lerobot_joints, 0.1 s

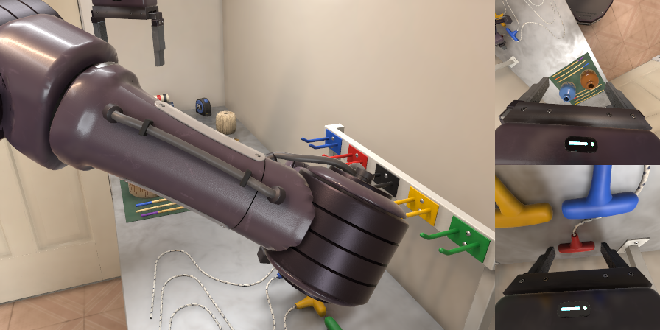R joints 5 68 -30 97 -37 -55 132, 467 -504 21, 37 -48 -79, 81 59 1, 90. L joints 132 -9 -118 65 -78 51 159, 509 -63 388, 0 0 -100, 0 100 0, 110. Torso joints 796. Camera -171 -516 547, 85 27 -45, 30 -95 0
{"right_j1.pos": 4.6, "right_j2.pos": 67.9, "right_j3.pos": -30.3, "right_j4.pos": 96.7, "right_j5.pos": -36.7, "right_j6.pos": -54.9, "right_j7.pos": 131.8, "right_grip.pos": 82, "left_j1.pos": 131.8, "left_j2.pos": -9.2, "left_j3.pos": -118.0, "left_j4.pos": 65.0, "left_j5.pos": -78.3, "left_j6.pos": 51.4, "left_j7.pos": 159.0, "left_grip.pos": 100, "t1.pos": 795.9}

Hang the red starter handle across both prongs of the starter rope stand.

{"right_j1.pos": 4.8, "right_j2.pos": 67.7, "right_j3.pos": -30.7, "right_j4.pos": 96.0, "right_j5.pos": -35.7, "right_j6.pos": -54.5, "right_j7.pos": 130.9, "right_grip.pos": 82, "left_j1.pos": 131.8, "left_j2.pos": -9.2, "left_j3.pos": -118.0, "left_j4.pos": 64.9, "left_j5.pos": -78.3, "left_j6.pos": 51.5, "left_j7.pos": 159.0, "left_grip.pos": 100, "t1.pos": 795.9}
